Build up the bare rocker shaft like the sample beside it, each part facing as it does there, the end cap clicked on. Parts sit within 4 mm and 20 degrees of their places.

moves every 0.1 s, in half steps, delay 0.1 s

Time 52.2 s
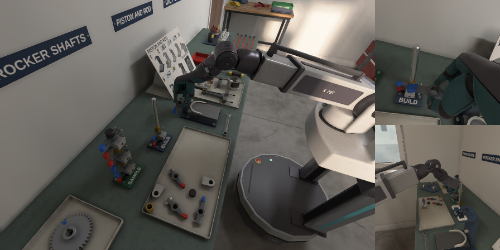C546 R493600377479593471418500557005t515529622i516567623m507532570r492529564l483531556e554564380

R427426484498492501500
R427444484498492501500
R437472486499492503500
R452498489
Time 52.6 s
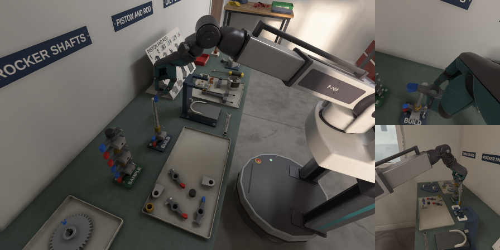C546 R477586373482593469415500552005t515529622i516567623m507533570r492529564l483531556e537550378

R473516491
R488522496500498500500
R496514501
hold
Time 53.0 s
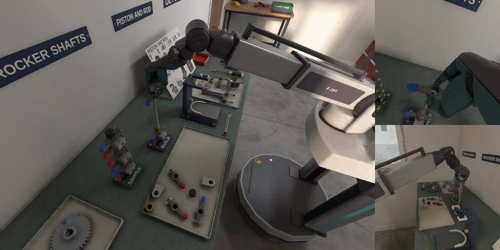C546 R472589371482593469413500550005t515529622i516567623m507533570r492529564l483531556e531551377

hold
hold
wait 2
R500502500
R502504499
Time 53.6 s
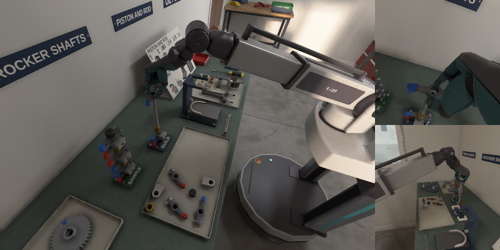C546 R472590371482593469414500550005t515529622i516567623m507533570r492529564l483531556e531552377

R502506499
R501508502
R499510503
R499510503
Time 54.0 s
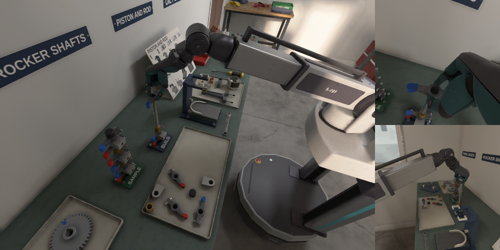C546 R472591371482593469413500550005t515529622i516567623m507533570r492529564l483531556e531553377

R501510502
R501508504
Rt503512496
hold
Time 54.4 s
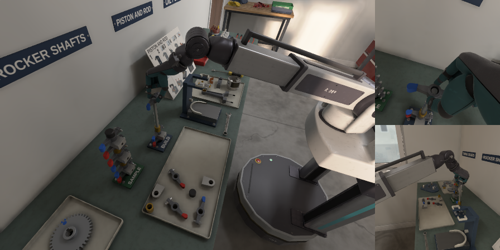C546 R472594371482593469413500550005t515529622i516567623m507533570r492529564l483531556e531555377

hold
hold
hold
R501498502
hold
